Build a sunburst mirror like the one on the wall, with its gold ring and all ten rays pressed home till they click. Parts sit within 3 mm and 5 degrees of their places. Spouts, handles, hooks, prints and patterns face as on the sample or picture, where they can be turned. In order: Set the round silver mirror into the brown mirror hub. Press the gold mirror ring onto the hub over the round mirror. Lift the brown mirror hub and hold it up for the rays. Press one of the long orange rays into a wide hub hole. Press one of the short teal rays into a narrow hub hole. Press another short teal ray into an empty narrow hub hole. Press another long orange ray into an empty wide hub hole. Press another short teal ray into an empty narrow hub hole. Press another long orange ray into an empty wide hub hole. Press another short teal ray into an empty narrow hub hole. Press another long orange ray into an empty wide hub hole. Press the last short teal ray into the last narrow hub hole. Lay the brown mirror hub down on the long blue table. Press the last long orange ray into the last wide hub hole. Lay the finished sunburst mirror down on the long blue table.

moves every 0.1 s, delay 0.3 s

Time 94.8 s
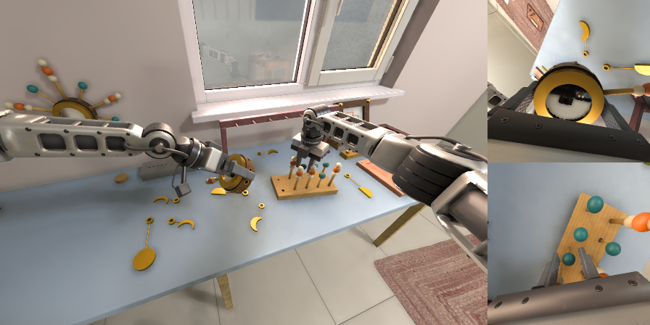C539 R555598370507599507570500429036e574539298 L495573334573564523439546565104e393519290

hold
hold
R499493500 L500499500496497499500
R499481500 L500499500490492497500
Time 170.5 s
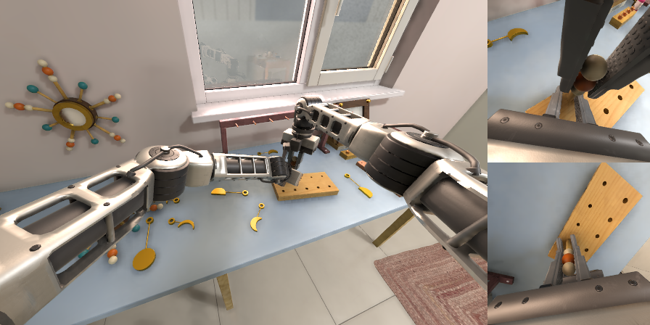C539 R543593367496600493579499438020e562535300 L545608370545568558579499439022e460546306

hold
hold
hold
hold
hold
hold
hold
hold
hold
hold
hold
hold
R500484503
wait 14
R500484503
hold
hold
hold
hold
hold
hold
hold
hold
R500484504
hold
hold
R501483503
hold
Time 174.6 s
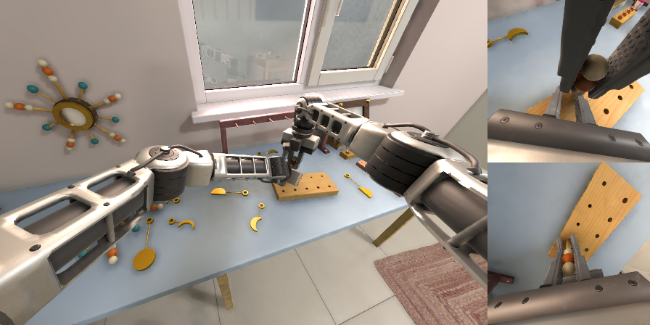C539 R543593367496600493579499438020e562535301 L545608370545568558579499439022e460546306

hold
hold
hold
hold
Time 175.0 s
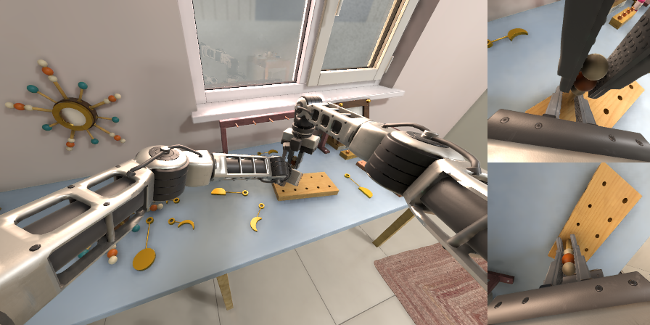C539 R543593367496600493579499438020e562535301 L545608370545568558579499439022e460546306

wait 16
R500483503
hold
hold
hold
hold
hold
hold
hold
hold
hold
hold
hold
hold
hold
hold
R500483504
hold
hold
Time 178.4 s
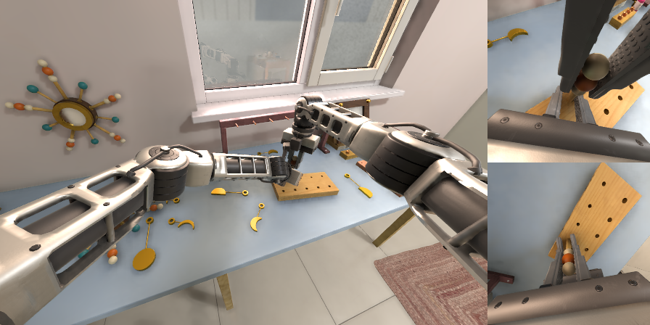C539 R543593367496600493579499438020e562535300 L545608370545568558579499439022e460546306

hold
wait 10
R501483503
hold
hold
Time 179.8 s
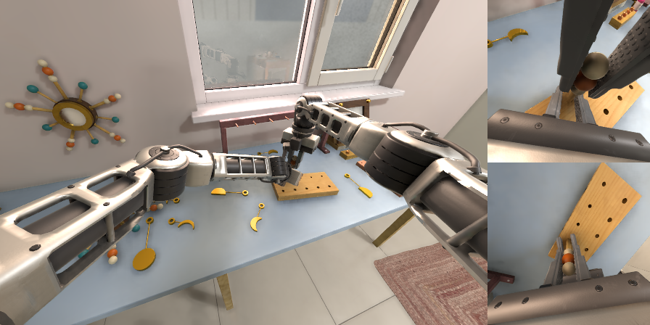C539 R543593367496600493579499438020e562535301 L545608370545568558579499439022e460546306

hold
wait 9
R500483504
hold
hold
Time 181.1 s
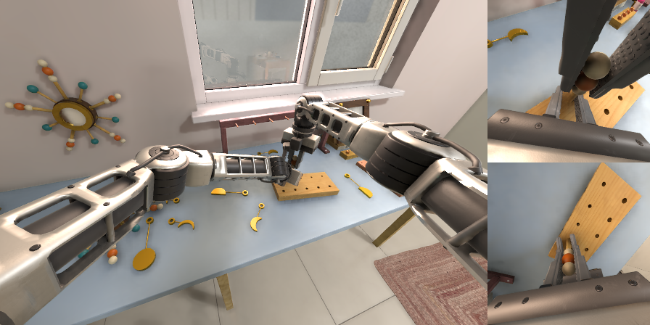C539 R544593367496600493579499438020e562535301 L545608370545568558579499439022e460546306

hold
hold
R500483503
hold
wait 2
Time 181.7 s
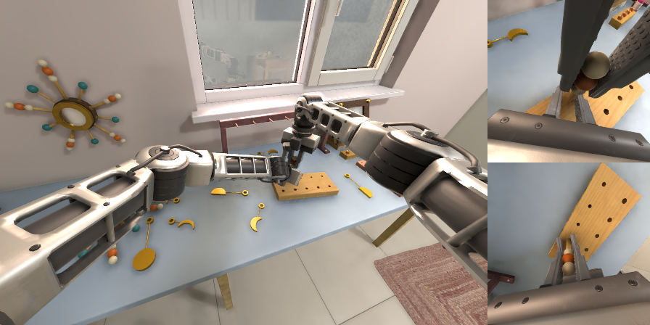C539 R543593367496600493579499438020e562535301 L545608370545568558579499439022e460546306

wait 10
R500483504
hold
hold
R501483503
hold
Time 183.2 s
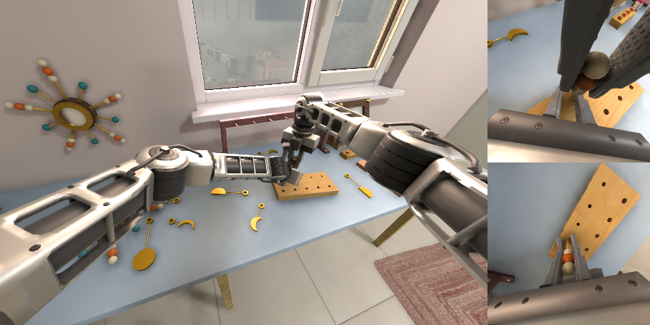C539 R543592367496600493579499438020e562535301 L545608370545568558579499439022e460546306

hold
hold
hold
hold
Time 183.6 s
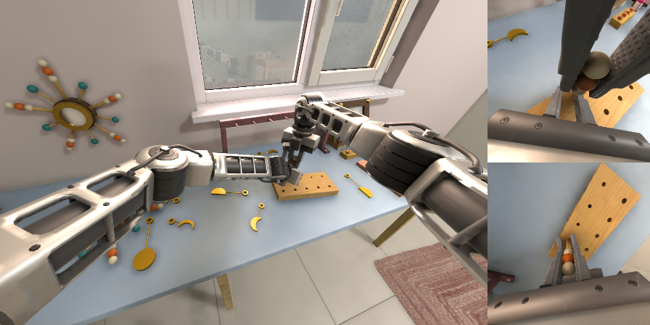C539 R543592367496600493579499438020e562535301 L545608370545568558579499439022e460546306

hold
R500483504
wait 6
R501482503
hold
hold
hold
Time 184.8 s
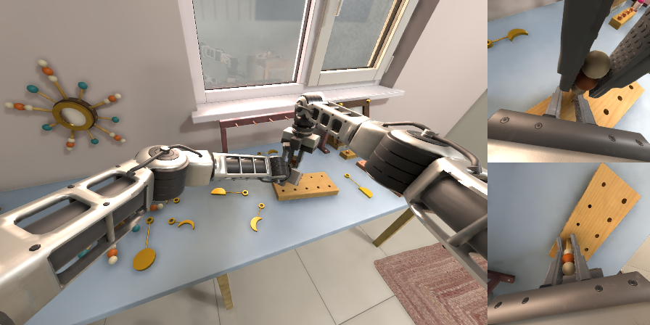C539 R543592367496600493579499438020e562534301 L545608370545568558579499439022e460546306

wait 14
R500482504
hold
hold
hold
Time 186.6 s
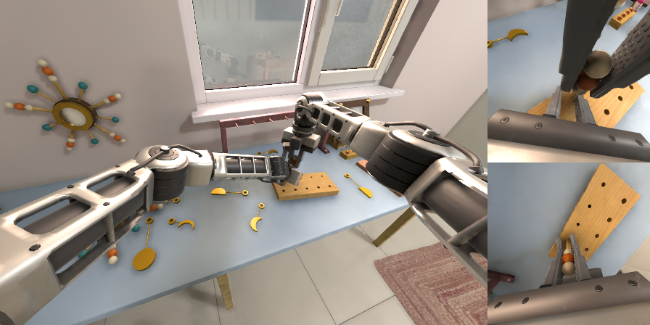C539 R544592367496600493579499438020e562534301 L545608370545568558579499439022e460546306

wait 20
R500482503
hold
hold
hold
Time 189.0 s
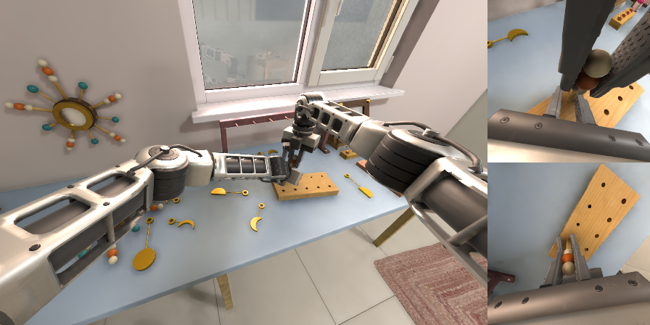C539 R543592367496600493579499438020e562534301 L545608370545568558579499439022e460546306

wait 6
R500482504
hold
hold
hold
hold
hold
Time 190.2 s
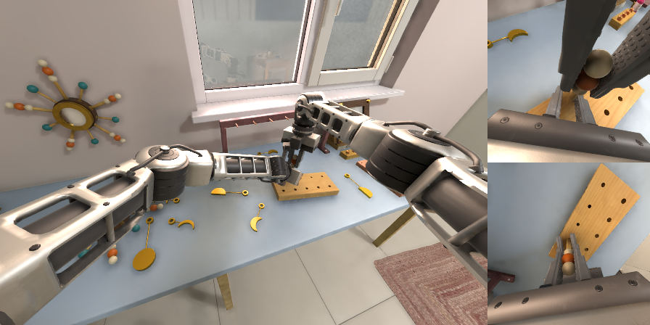C539 R543592367496600493579499438020e562534301 L545607370545568558579499439022e460546306

hold
hold
hold
hold
hold
hold
hold
hold
R501482504
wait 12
R500482504
hold
hold
hold
hold
hold
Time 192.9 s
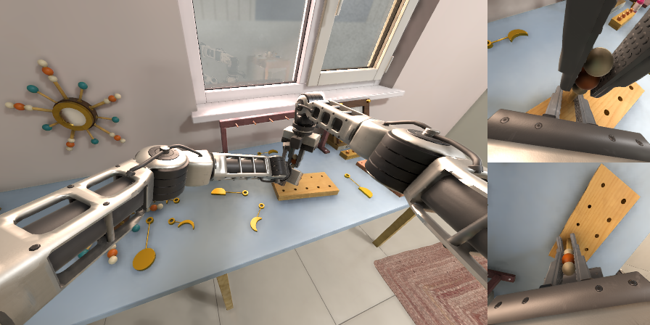C539 R543591367496600493579499438020e562534301 L545607370546568558579498439022e460546306

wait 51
R501483503
hold
hold
hold
hold
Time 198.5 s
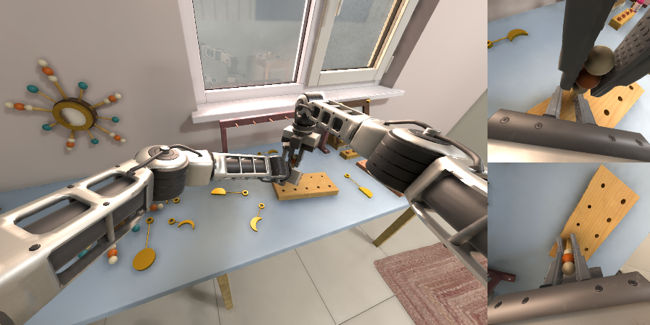C539 R544591367496600493579499438020e562534301 L545607370546568558579498439022e460546306

hold
hold
hold
hold
hold
hold
hold
hold
hold
hold
hold
hold
hold
hold
hold
hold
hold
hold
hold
hold
hold
hold
hold
hold
hold
hold
hold
hold
hold
hold
hold
hold
hold
hold
hold
hold
hold
hold
hold
hold
hold
hold
hold
hold
hold
hold
hold
hold
hold
hold
hold
hold
hold
hold
hold
hold
R500484503
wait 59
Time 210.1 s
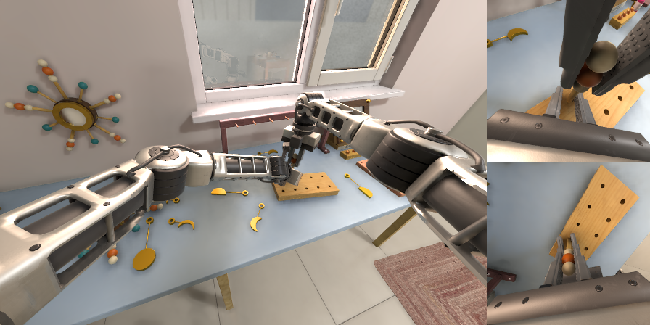C539 R543591367496600494579499438020e562534301 L545608370545568558579498439022e460546306

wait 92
R500485503
hold
hold
hold
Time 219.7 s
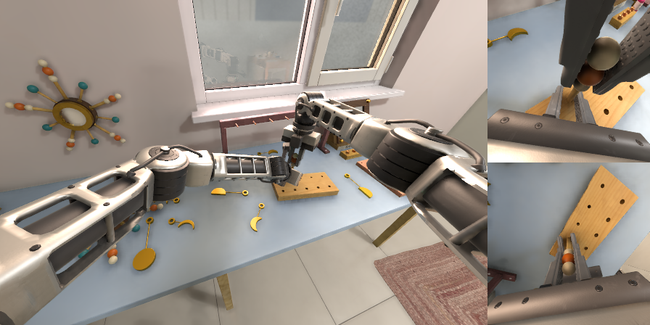C539 R544590367496600494579499438020e562533301 L545608370545568558579498439022e460546306

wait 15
R501485502
hold
hold
hold
R500485503
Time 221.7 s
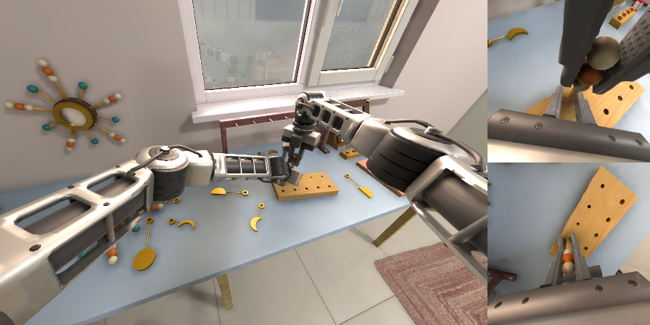C539 R543590367496600494579499438020e562533301 L545608370545568558579498439022e460546306

hold
hold
hold
hold
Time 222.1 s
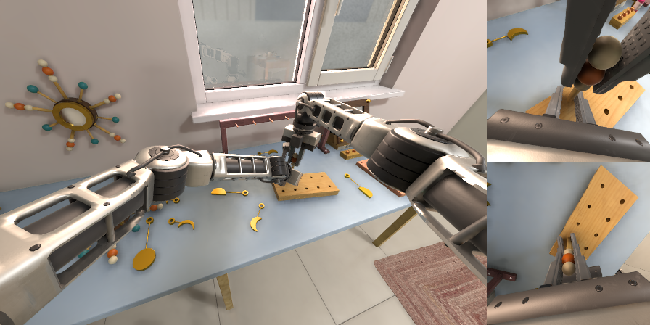C539 R544590367496600494579499438020e562533301 L545608370545568557579498439022e460546306

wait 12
R500485502
hold
hold
hold
hold
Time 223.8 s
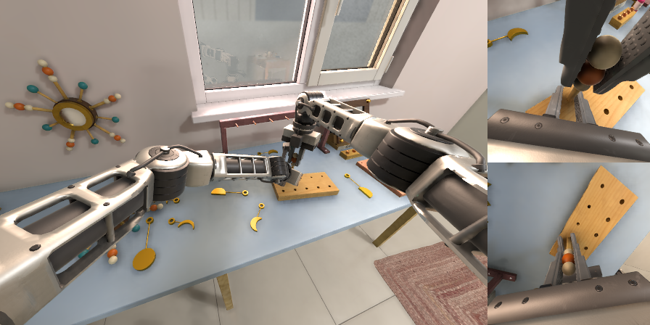C539 R544590367496600494579499438020e562533301 L545608370545568558579498439022e460546306

hold
R500484503
hold
hold
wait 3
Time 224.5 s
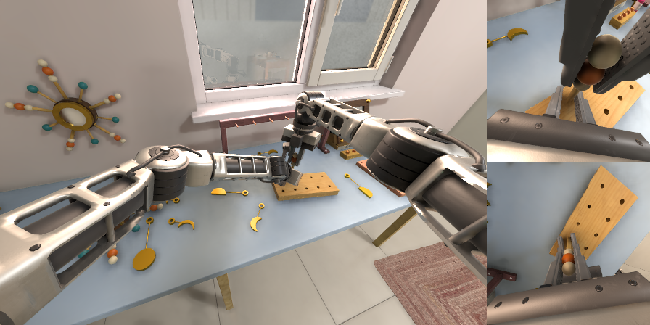C539 R544590367496600494579499438020e562533301 L545608370545568557579498439022e460546306

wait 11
R501484502
hold
hold
hold
hold
hold
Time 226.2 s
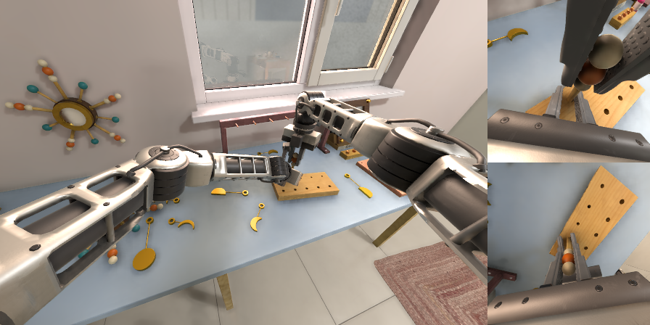C539 R544590367496600494579499438020e562533301 L545608370546568558579498439022e460546306

hold
R500484503
hold
hold
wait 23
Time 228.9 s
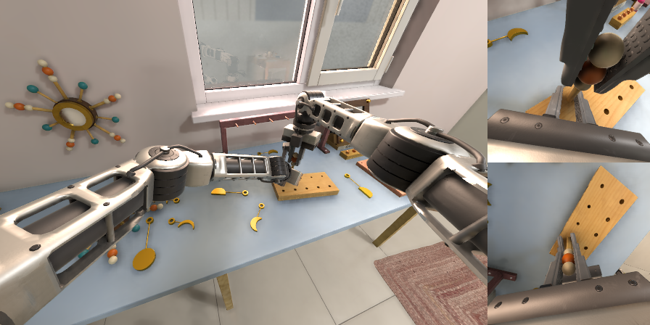C539 R544590367496600494579499438020e562533301 L545608370546568557579498439022e460546306

R500483503
hold
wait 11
R501486502
hold
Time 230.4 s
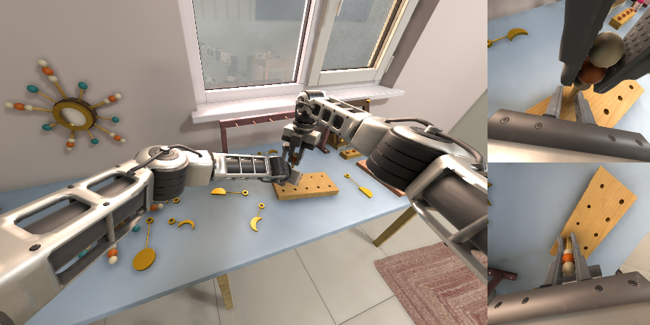C539 R543589368496600493579499438020e562533301 L545608370546568558579498439022e460546306

hold
hold
hold
hold
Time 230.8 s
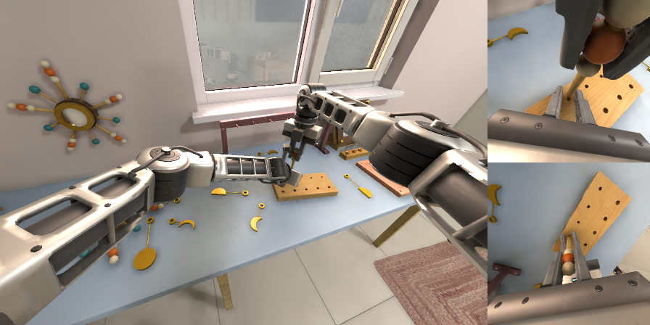C539 R544585369496600495579500438020e562531301 L545608370545568558579499439022e461546307

hold
hold
hold
R501501502
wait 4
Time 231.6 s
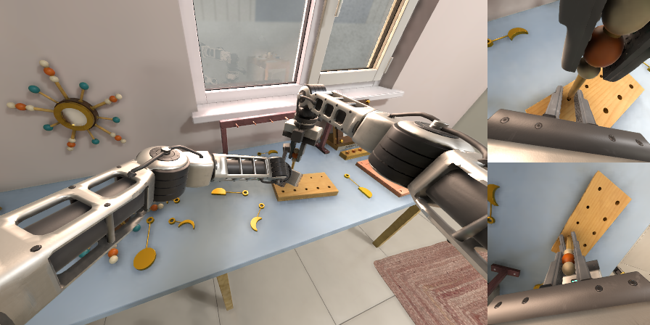C539 R544585368496600495579500438020e562531302 L545608370545568558579499439022e461546307

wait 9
R500501501
hold
hold
hold
hold
R501502502
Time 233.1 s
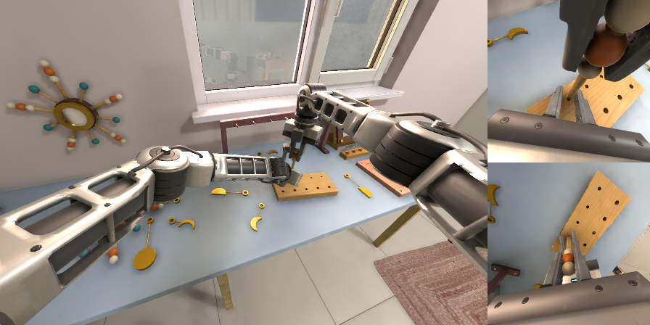C539 R544585368496600495579500438020e563531301 L545608370545568558579499439022e461546307

R501504503
R501504504
hold
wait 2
L497507497
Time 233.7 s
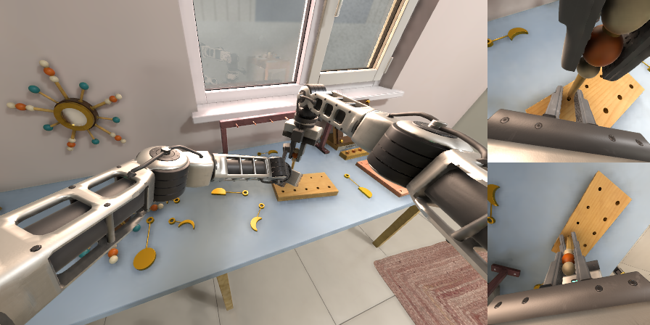C539 R544585369496600495579500438020e561531302 L545608370545568558579499439022e461546307

L497496498
L499494500
L500494500
hold
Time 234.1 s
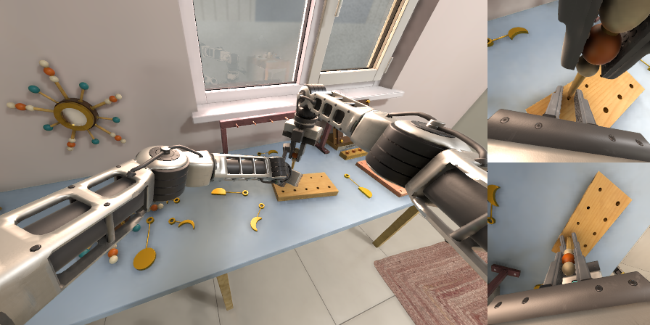C539 R544585369496600495579500438020e561531301 L544608369544569557580499439022e460546307

hold
R500489500 L497486497500500500540
R500478499 L493471493500500500540
R500474499 L483467486498498501540
